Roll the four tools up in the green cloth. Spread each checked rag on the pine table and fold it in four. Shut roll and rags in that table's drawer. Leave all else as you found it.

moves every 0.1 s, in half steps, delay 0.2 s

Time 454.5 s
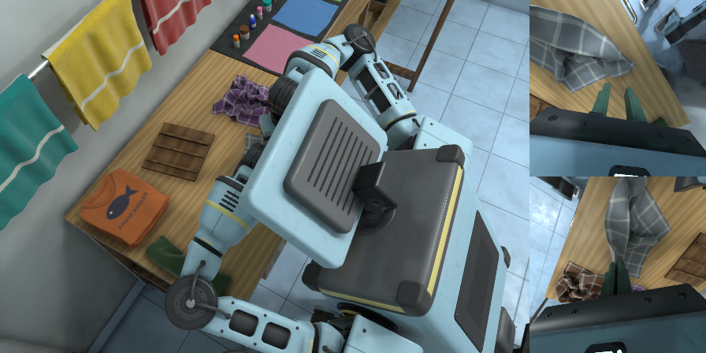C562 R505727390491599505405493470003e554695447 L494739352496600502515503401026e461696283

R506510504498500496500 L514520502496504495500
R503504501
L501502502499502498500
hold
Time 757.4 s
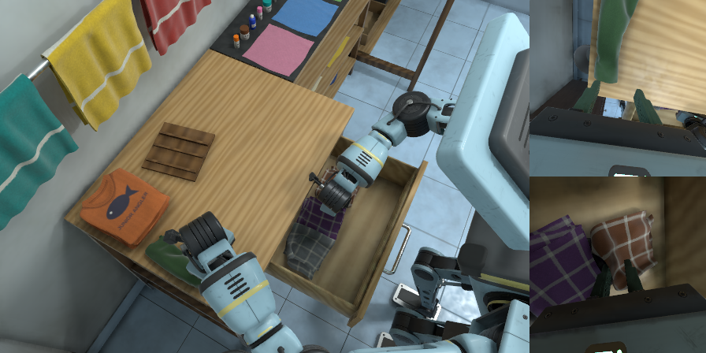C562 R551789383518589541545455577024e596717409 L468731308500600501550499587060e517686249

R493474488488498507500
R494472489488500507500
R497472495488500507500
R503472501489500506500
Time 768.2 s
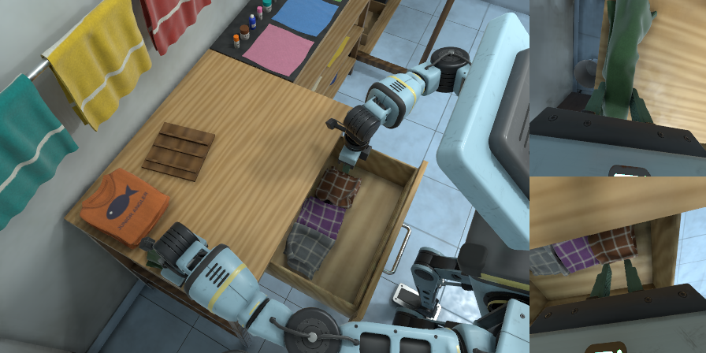C562 R557761395500600500548500588024e621706438 L450744309495600504550499587040e517689266

hold
hold
hold
hold
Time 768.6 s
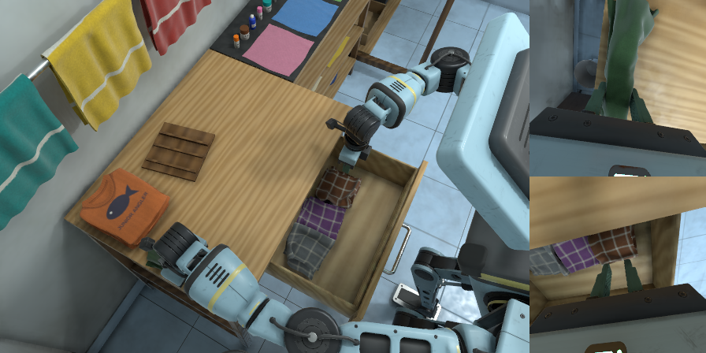C562 R557761395500600500548500588024e621706438 L450744309495600504550499587040e517689266

hold
hold
hold
hold
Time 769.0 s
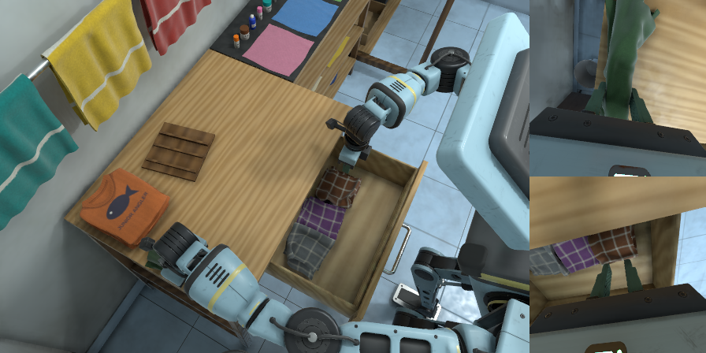C562 R557761395500600500548500588024e621706438 L450744309495600504550499587040e517689266

hold
hold
hold
hold
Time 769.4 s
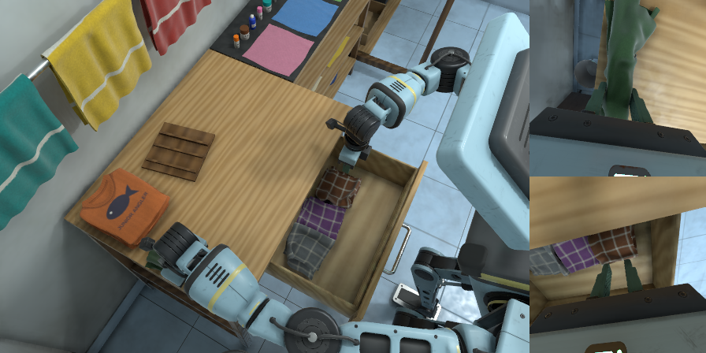C562 R557761395500600500548500588024e621706438 L450744309495600504550499587039e517689266

hold
hold
hold
hold
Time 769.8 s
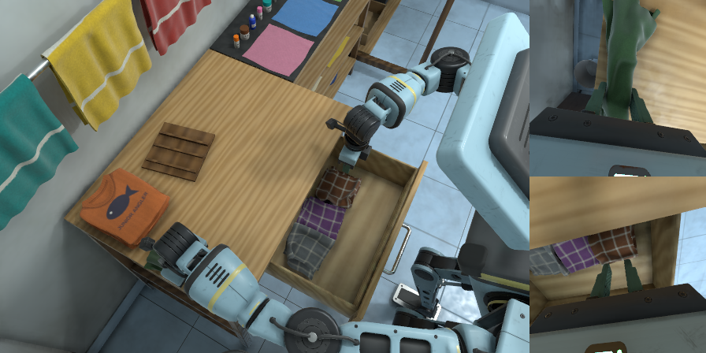C562 R557761395500600500548500588024e621706438 L450744309495600504550499587039e517689266

hold
hold
hold
hold
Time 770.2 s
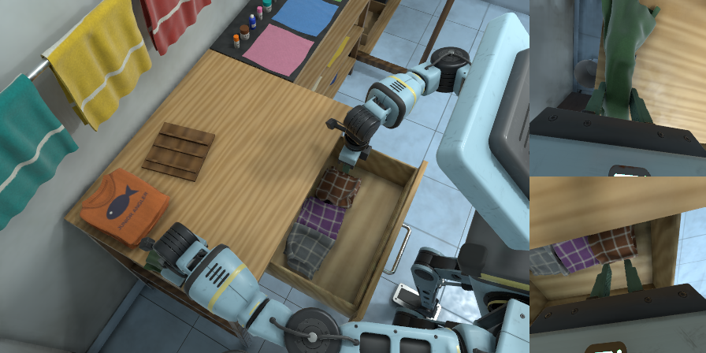C562 R557761395500600500548500588024e621706438 L450744309495600504550499587039e517689266

hold
L500498500500500500497
hold
hold
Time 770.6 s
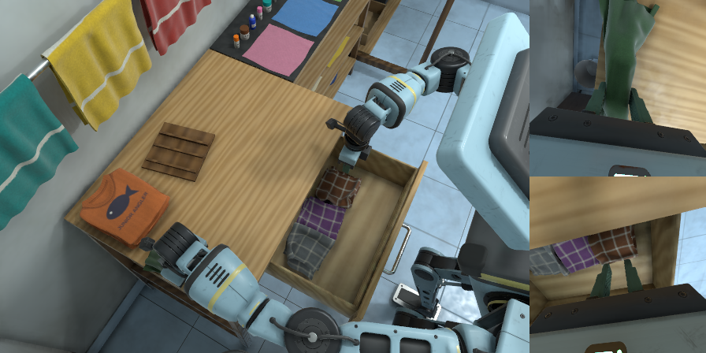C562 R557761395500600500548500588024e621706438 L450744309495600504550499587036e517689266

L500500500500500500497
hold
L500502500500500500497
hold
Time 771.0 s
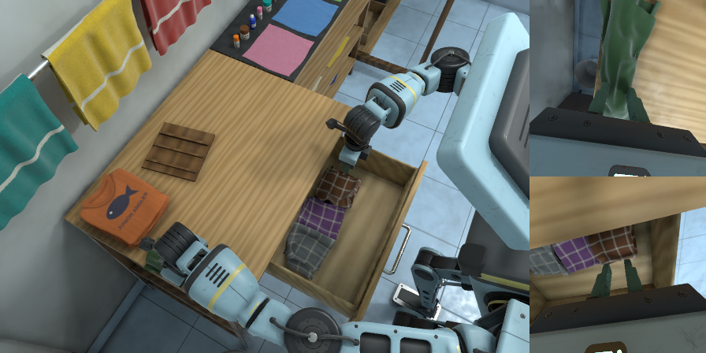C562 R557761395500600500548500588024e621706438 L450744309495600504550499587033e517689266

L500500500500500500497
hold
L500500500500500500497
hold
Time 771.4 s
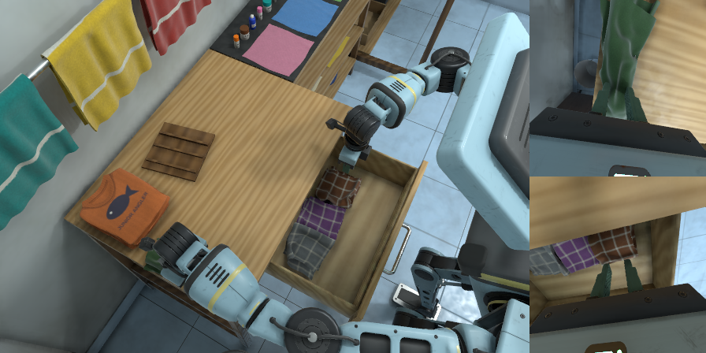C562 R557761395500600500548500588024e621706438 L450744309495600504550499587024e517689266

L500500500500500500497
hold
L500500500500500500497
hold
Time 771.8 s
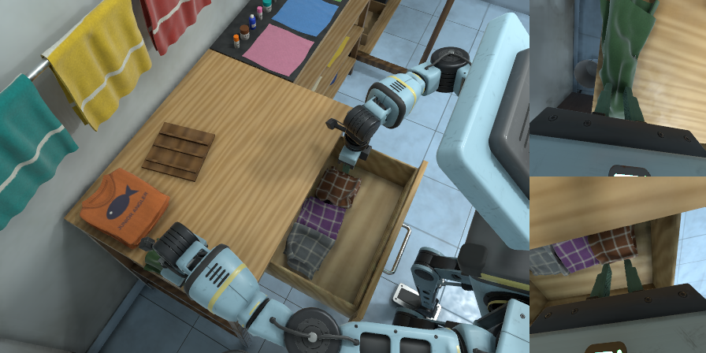C562 R557761395500600500548500588024e621706438 L450744309495600504550499587021e517689266

L500500500500500500497
L503500501500502500500
L503498501500502500497
hold
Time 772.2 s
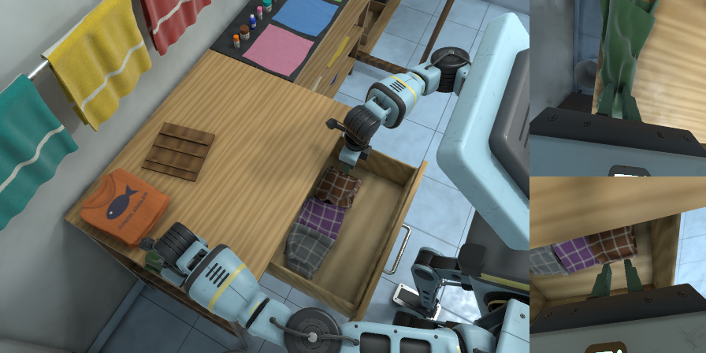C562 R557761395500600500548500588024e621706438 L450744309495600504550499586015e517689265

L500500500500500500497
hold
L500500500500500500497
L500500500
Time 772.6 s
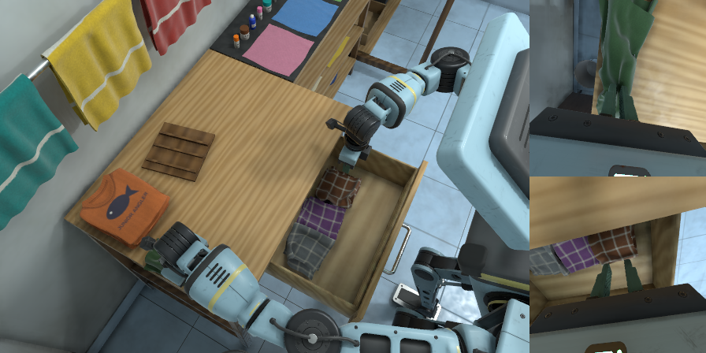C562 R557761395500600500548500588024e621706438 L450744309495600504551499586002e517689265

hold
hold
L500500500500500500514
hold
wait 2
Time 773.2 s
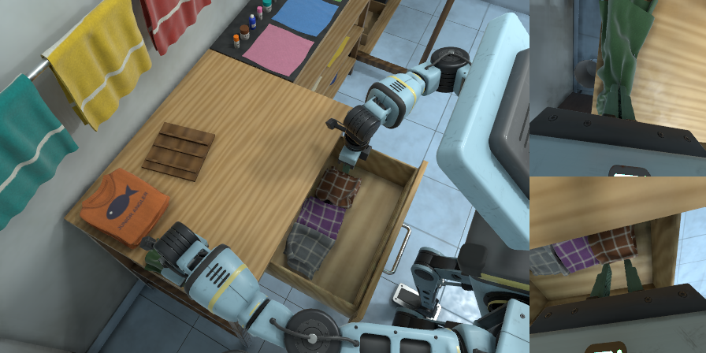C562 R557761395500600500548500588024e621706438 L450744309495600504551499586012e517689265

L500500500500500500512
L500498500
L500496500500500500512
L499494498
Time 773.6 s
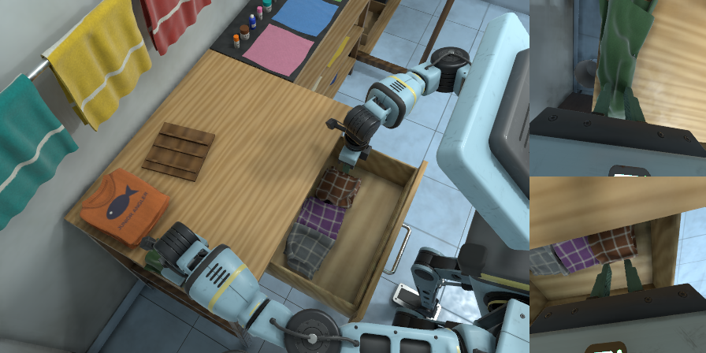C562 R557761395500600500548500588024e621706438 L450744309495600504551499586028e517689265

L499494498500500500512
L496492500
L490488503500498500512
L485486506
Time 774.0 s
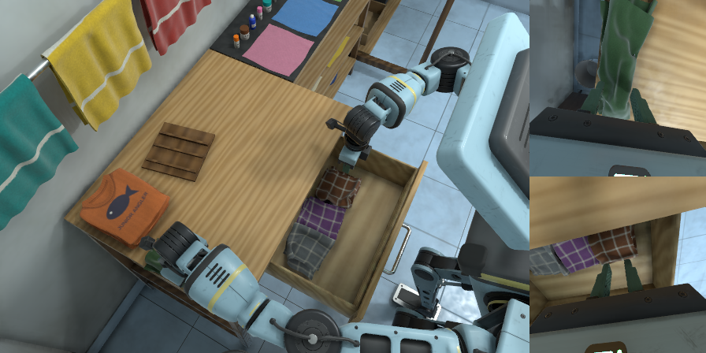C562 R557761394500600500548500588024e621706438 L450743309495600504550499586052e517689266

L483488507498500501511
L485490506
L488494504
L494496501500498500500
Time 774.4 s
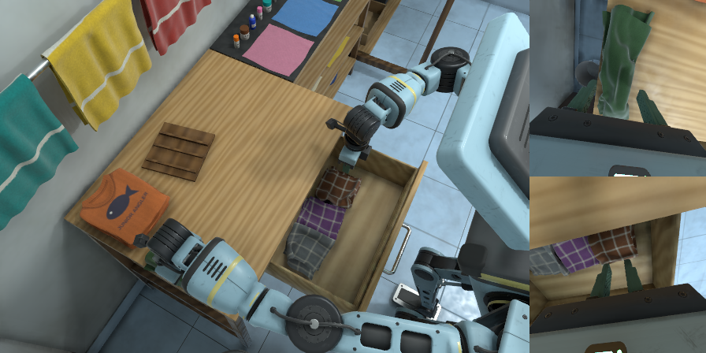C562 R557761395500600500548500588024e621706438 L447740310495600503550500587076e519686275

hold
hold
hold
hold
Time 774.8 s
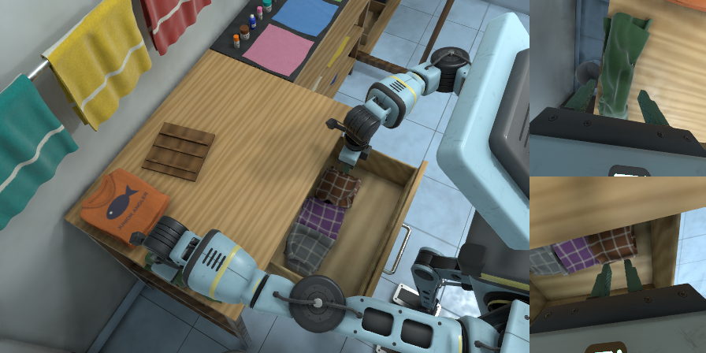C562 R557761394500600500548500588024e621706438 L446739311495600503549500587076e519685279

hold
L502502499
hold
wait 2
R509496500499500498500 L500508500501500502503
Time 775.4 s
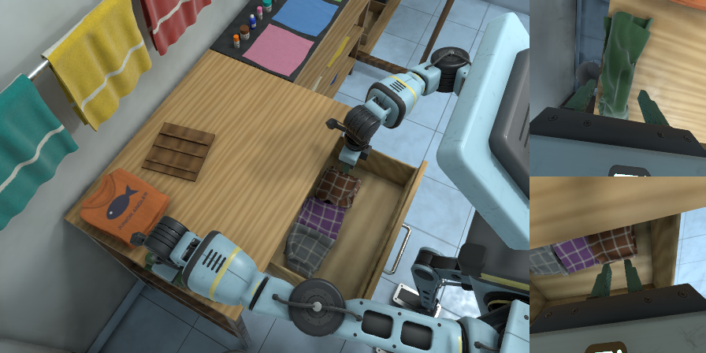C562 R557761394500600500548500588024e621706438 L446740310495600503549500587076e519685277

R521490500498500496500 L499516498499500503504
R535482502497500495500 L500526496499500503500
R548474504497500495500 L501532497502500504500
R557470505497500495500 L500534496502500504500
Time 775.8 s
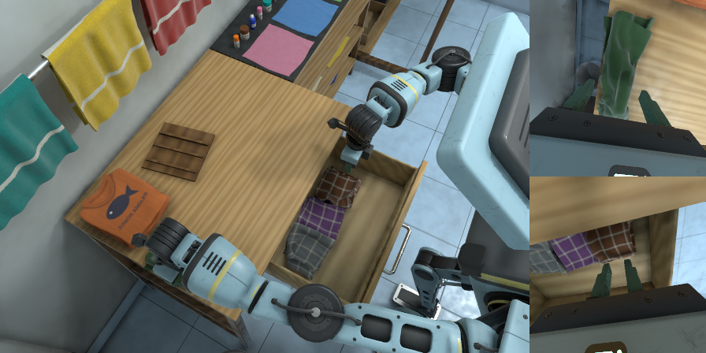C562 R562759395503600498548500588024e623705440 L446743310493600503549501587080e518688274

R564466504496500493500 L498530496500500504500
R568464504496500493500 L500526500499500503503
R566466505497500495500 L500520500
R561468503497500495500 L500518500
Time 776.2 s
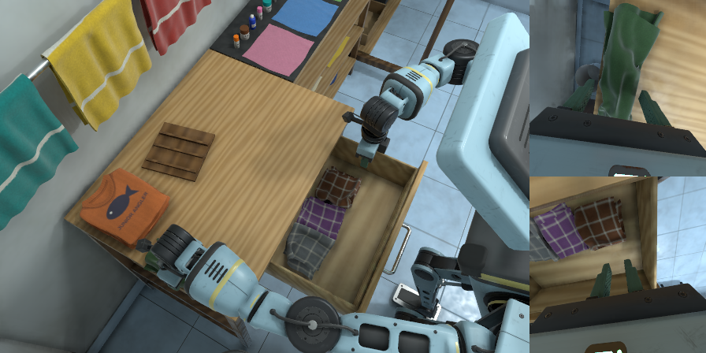C562 R573753395506600496548500588024e632702445 L446749309491600503549502587083e518692270

R554474503496500493500 L500516500
R538480502496500493500 L500512500
R525488500497500495500 L500506500500500500497
R513494500498500496500e506490503 L501504502
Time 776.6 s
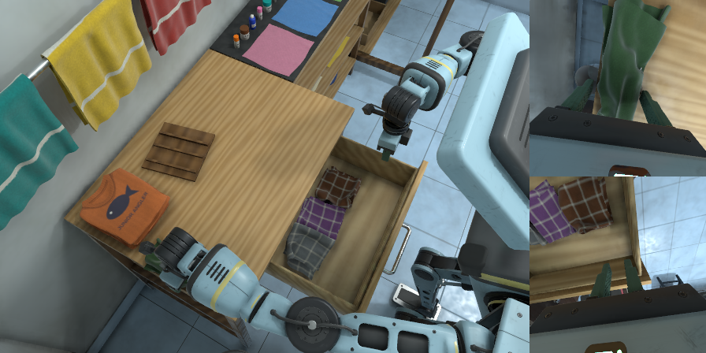C562 R587746396510599494548501588024e641700448 L446753309491600503549502587083e518693271

L503502505502500499497
L504500507
L504500507500500500497
L503500505500500500500
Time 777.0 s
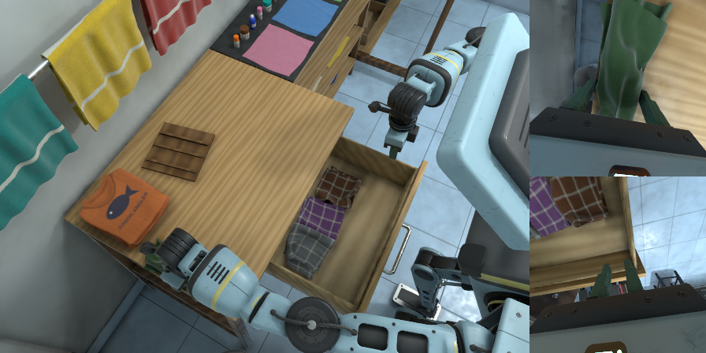C562 R588745396512599493548501588024e642698448 L446754310491600504549501587077e518694271

L502502504502500499497
hold
L500500500500500500497
L500500500
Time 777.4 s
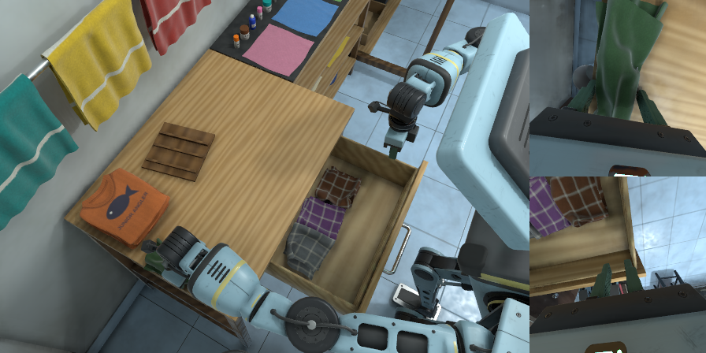C562 R588745396512599493548501588024e642698448 L447754311491600504549500587071e518694271

L500500500500500500497
hold
L500500500500500500497
hold
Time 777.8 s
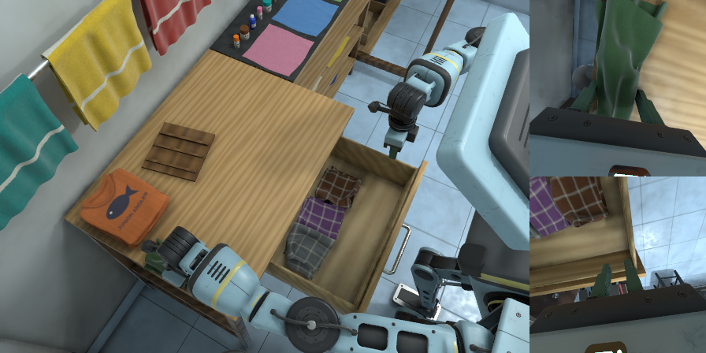C562 R588745396512599493548501588024e642698448 L447754311491600504549500587065e518694271

L500500500500500500497
hold
hold
hold
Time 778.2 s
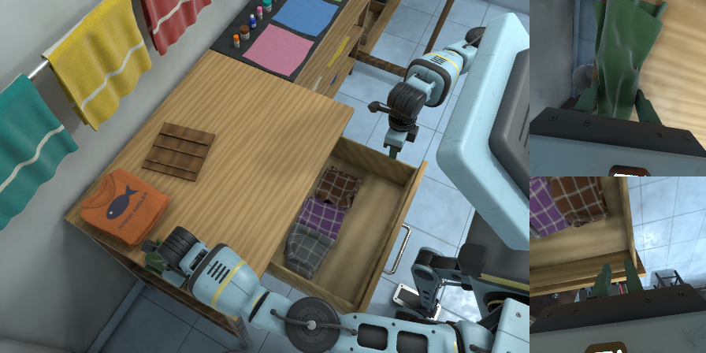C562 R588745396512599493548501588024e642698448 L447754311491600504549500587059e518694271

hold
hold
hold
hold
hold
L500502500
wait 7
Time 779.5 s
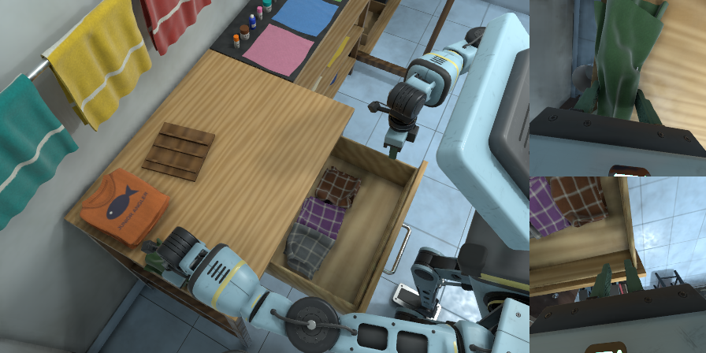C562 R588745396512599493548501588024e642698448 L447754311491600504549500587059e518694271

hold
L501502502
L501502502500500500497
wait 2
L500500500500500500497
hold
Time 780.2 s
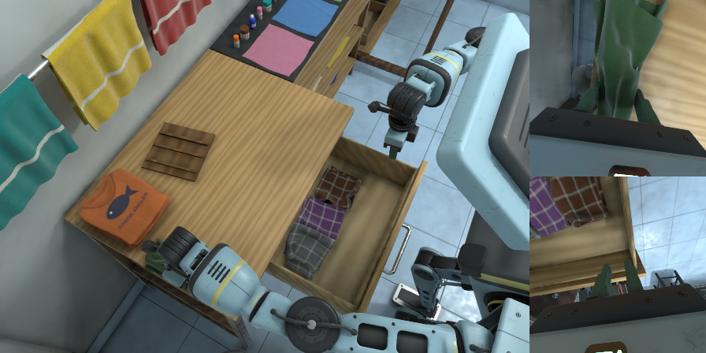C562 R588745396512599493548501588024e641698448 L447754311491600504549501587056e518694271

L500500500500500500497
hold
L500500500500500500497
hold
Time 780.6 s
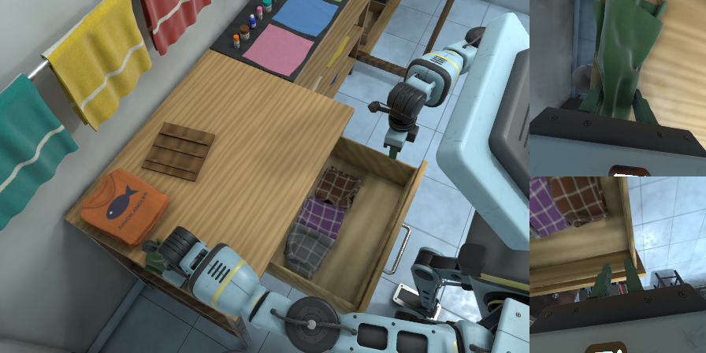C562 R588745396512599493548501588024e642698448 L447754311491600504549501587050e518694271

L500500500500500500497
hold
L500500500500500500497
hold
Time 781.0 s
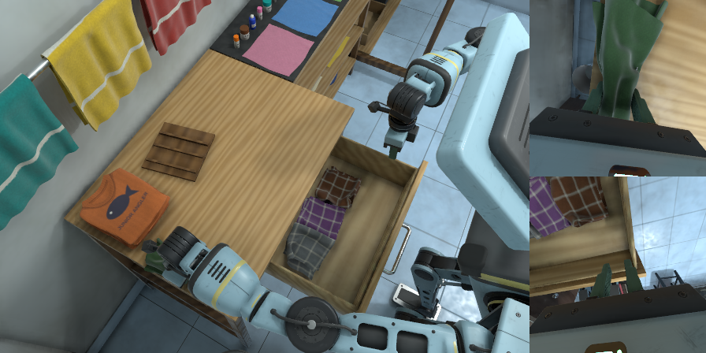C562 R588745396512599493548501588024e642698448 L447754311491600504549501587044e518694271

L500500500500500500497
hold
L502500499500500500497
hold
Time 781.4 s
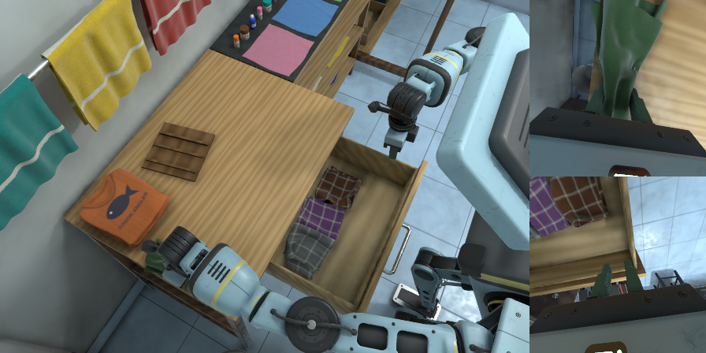C562 R588745396512599493548501588024e642698448 L447754311491600504549501587039e518694271

L500502500500500500497
hold
hold
hold
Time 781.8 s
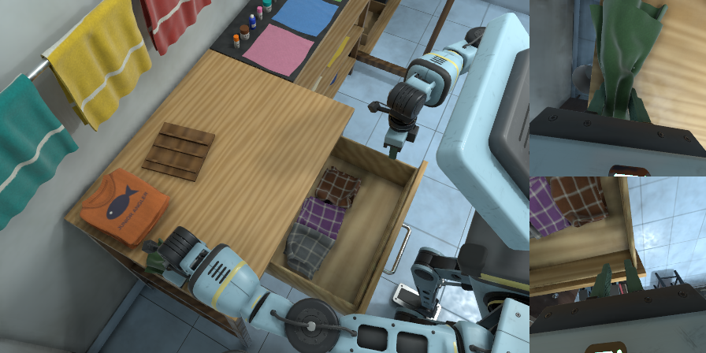C562 R588745396512599493548501588024e641698448 L447754311491600504549501587035e518694271

hold
hold
L502488499502506499500
L503474501502510499500
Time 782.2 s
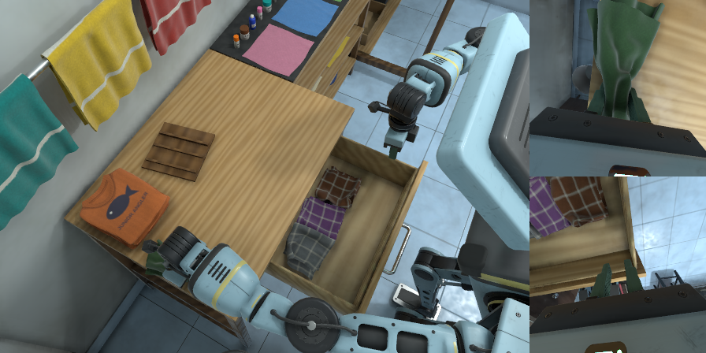C562 R588745396512599493548501588024e642698448 L447754311491600504549501587035e518694271

L505460502500512500497
L512458505500514500500
L525462514500528500497e495482469
L543470525500544500500e494488464
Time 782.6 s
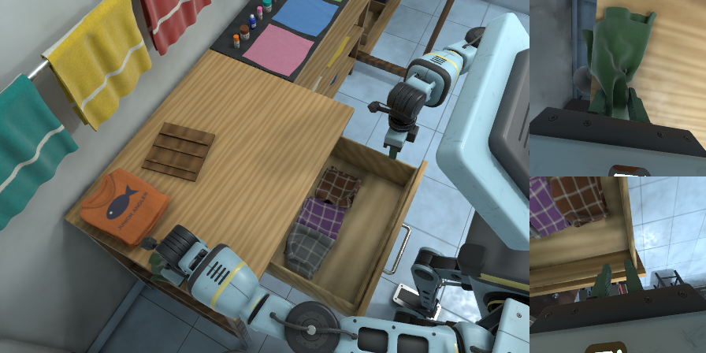C562 R588745396512599493548501588024e642698448 L448748312492600505556500583031e518692267

L566476542500550500497e498496462
L578480551500548500500e501500468
L552490533500530500497e499500485
L517498511
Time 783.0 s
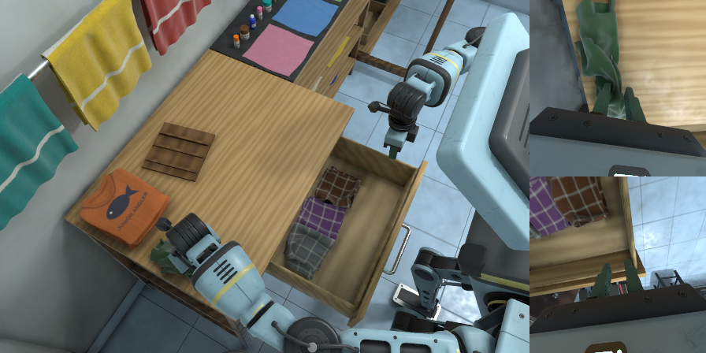C562 R588745396512599493548501588024e642698448 L461742320494600508582500558025e517690259

L501500502501500497497
hold
L500500500500500500497
hold
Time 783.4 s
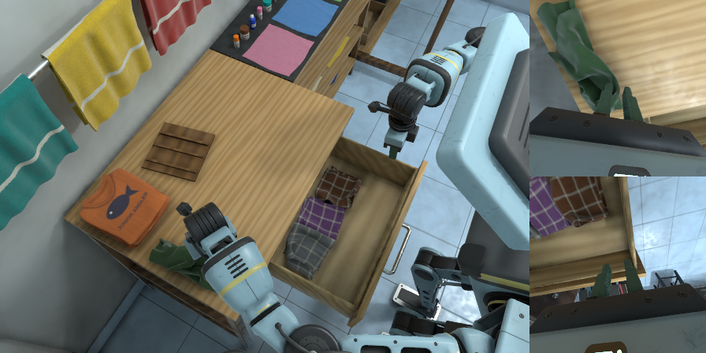C562 R588745396512599493548501588024e641698448 L464741321495600508584500554019e517690259

L499500498500500500497
hold
L500500500500500500497
hold
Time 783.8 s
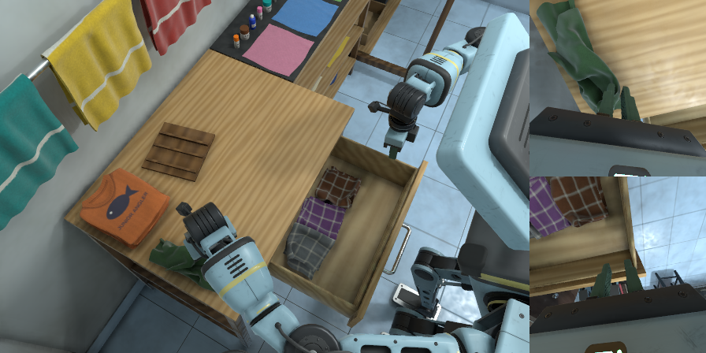C562 R588745396512599493548501588024e642698448 L464741321495600508584500554013e517690259

L500500500500500500497
hold
L500500500500500500497
hold
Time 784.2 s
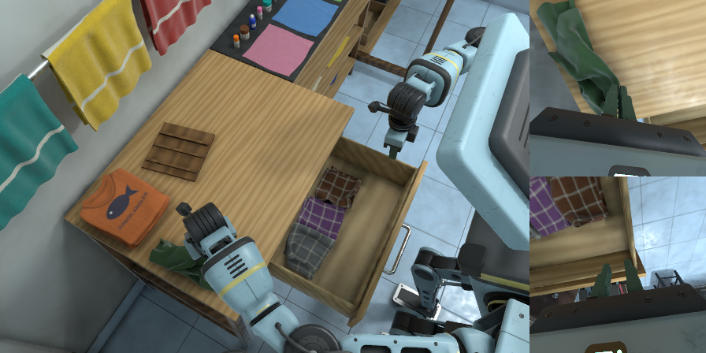C562 R588745396512599493548501588024e641698448 L464741321495600508584500554004e517690259

hold
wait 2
L500500500500500500508
hold
hold
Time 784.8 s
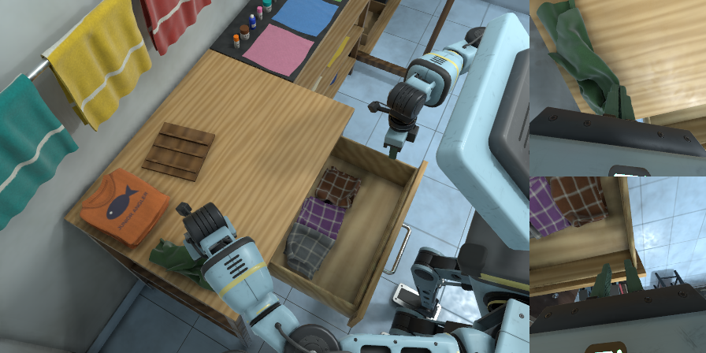C562 R588745396512599493548501588024e641698448 L464741321495600508584500554002e517690259

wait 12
R498498501496484500500
R498498501492470502500
R497496504492464502500
R495494507492464502500
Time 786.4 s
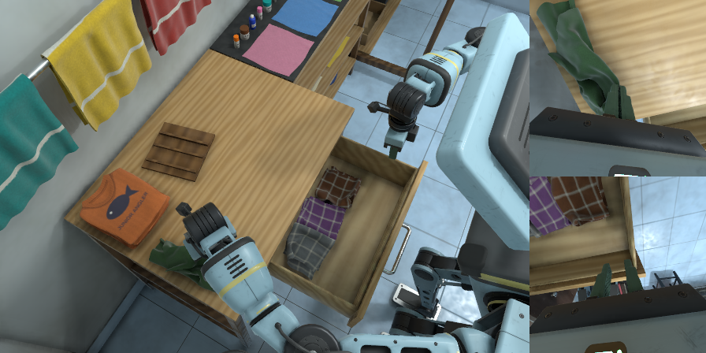C562 R588745396512599492541503591024e642699448 L464741321495600508584500554002e517690259

R491492509491464500500
R492492511491464500500
R491490512490464503500
R489488513490464503503
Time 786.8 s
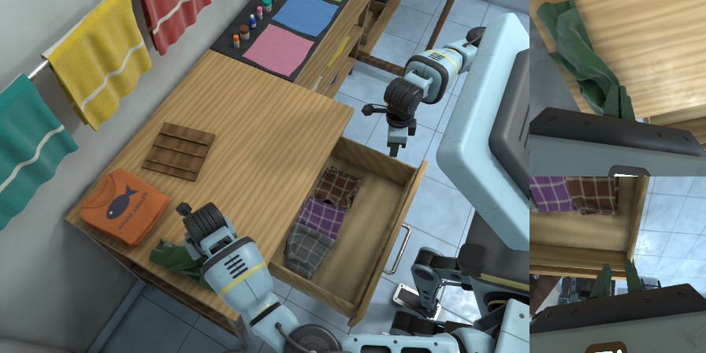C562 R587744398514598488511510599024e642698448 L464741321495600508584500554002e517690259

R490488515491464500500
R488488516491464500500
R488488516492464502500
R488488516492464502500
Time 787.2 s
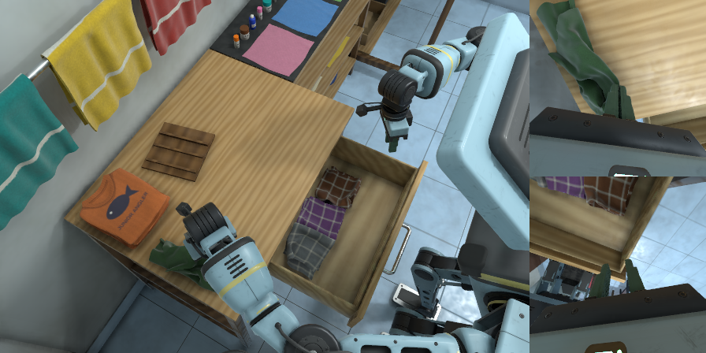C562 R584741401517598485483517597027e641698448 L464741321495600508584500554002e517690259

R488488516492464502500e490490499
R488488516492464502500
R488488516491464500500
R490488515491464500500e488488499
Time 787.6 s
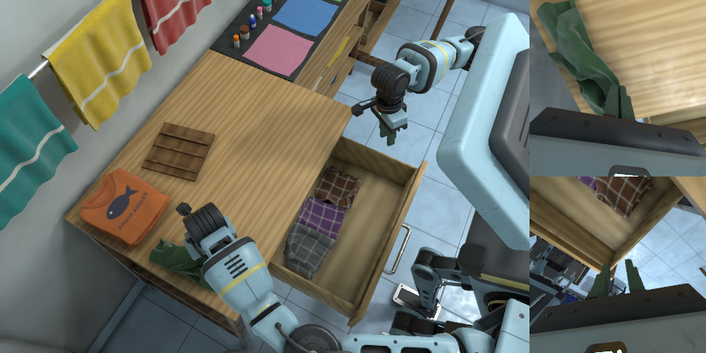C562 R582738404519597485460522589027e639696448 L464741321495600508584500554002e517690259

R491488512492464502500e491484500
R491490512490464503503e490486499
R492492511490464503500e490482499
R496494509492464502500e491474500
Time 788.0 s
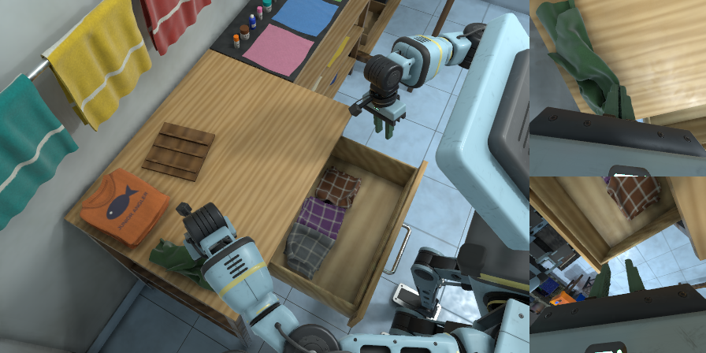C562 R580736407522596484437527573028e636694448 L464741321495600508584500554002e517690259

R498496505492464502500e490480499
R497496504492466502500
R499498503496480500500
hold
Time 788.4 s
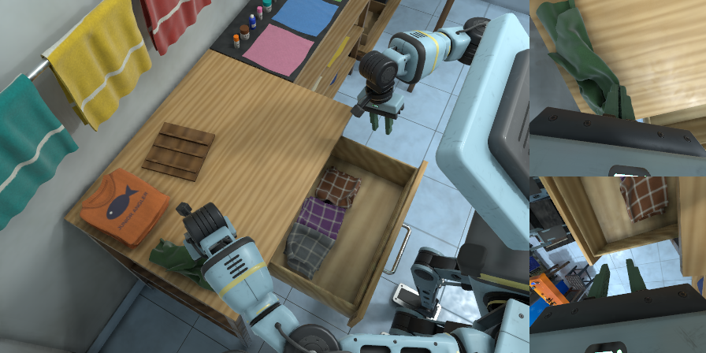C562 R579734409526595484418530548030e635690448 L464741321495600508584500554002e517690259

hold
R500500500500500500500
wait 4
L502500499
L505500497 B502500500
L507500496 B504500500
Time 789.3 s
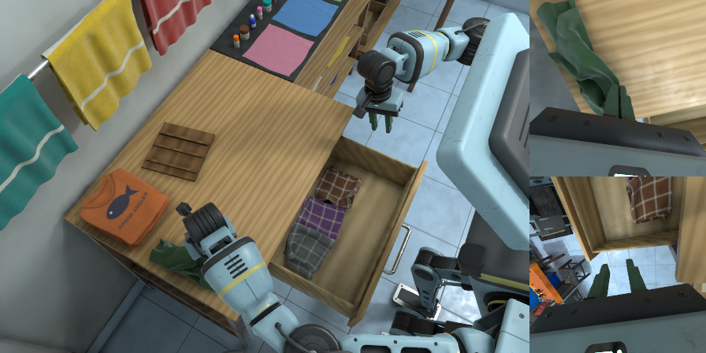C562 R579734409527595484417531546030e635690447 L464741321495600508584500554002e517690259

L509502495 B506500500
L511502492 B508500500
L515500490 B509500500
L518500490 B510500500
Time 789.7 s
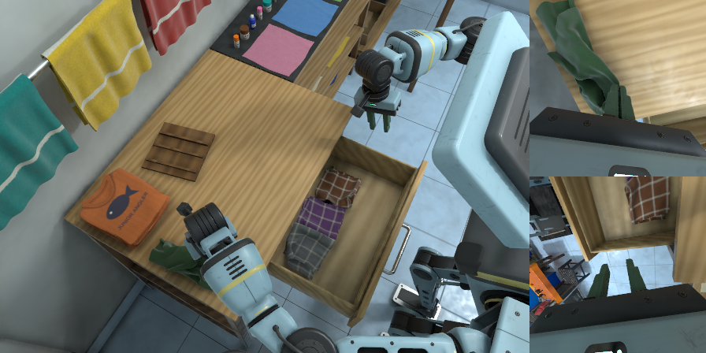C562 R577734411526595484417531546030e632690449 L464741321495600508584500554002e515690257

L521500489 B511500499
L523500488 B512500499
L524500485 B513500500
L525500484 B514500500
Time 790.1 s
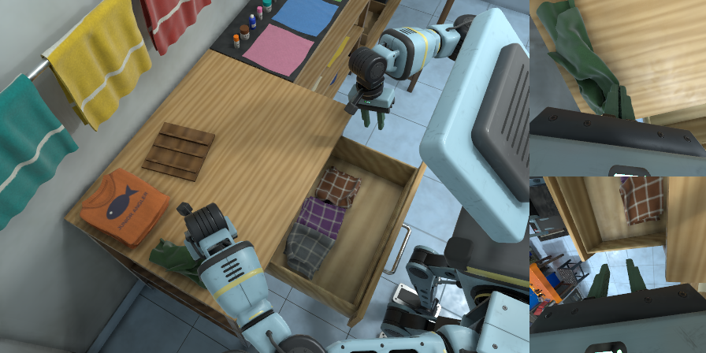C562 R573734413526595484417531546030e629690451 L464741321495600508584500554002e511691254

L525500484 B515500500
L527500483 B516500500
L530500484 B516500500
L529502482 B516500499
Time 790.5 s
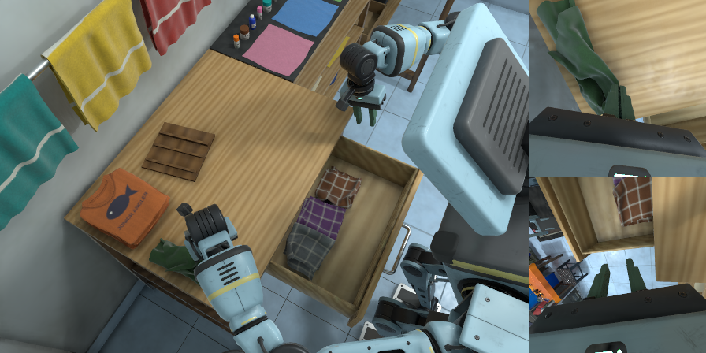C562 R567734416526595484417531546030e623690454 L464741321495600508584500554002e506692250

L529502482 B516500499
L530500484e505494472 B516500500
L528500485 B516500500
L525500484500498500500 B516500500
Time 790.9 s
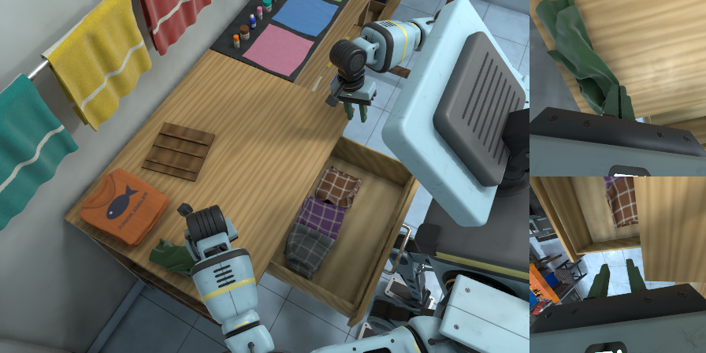C562 R561734420526595484417531546030e617690458 L464741321495600508584500554002e501692247

L525500484 B515500499
L525500487 B513500499
L525500487 B512500500
R502500499 L521498488 B512500500
